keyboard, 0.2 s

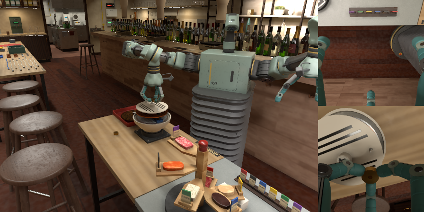R -25 412 1085, 0 100 0, -30 -1 -96, 21, tips 0 -19 132, 15 9 131, -16 9 131. L 483 270 705, 0 100 0, -89 0 46, 142, tips 0 82 147, 71 -41 147, -71 -41 147. Base. Camera 1411, 0 37 93, 100 0 0

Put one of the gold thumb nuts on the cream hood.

R> d11 f16 w3 q4 x15
